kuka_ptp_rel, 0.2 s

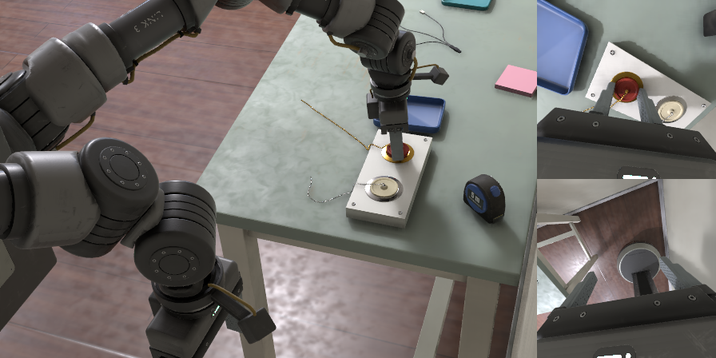R joints 144 -14 -131 95 -28 48 -153, 454 56 272, 0 0 -100, 0 -100 0, 110. L joints -59 117 15 67 -45 27 118, 454 720 43, 8 3 -100, 34 -94 0, 40. Torso joints 680. Camera 775 -326 982, -37 64 -68, 90 42 -10

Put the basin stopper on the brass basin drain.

R: PTP_REL {A1 0.03, A2 0.04, A3 0.03, A4 0.08, A5 0.00, A6 -0.04, A7 0.02}
L: PTP_REL {A1 0.24, A2 -0.12, A3 -0.02, A4 0.35, A5 -0.10, A6 -0.28, A7 0.05}
L: GRIP(55.2)
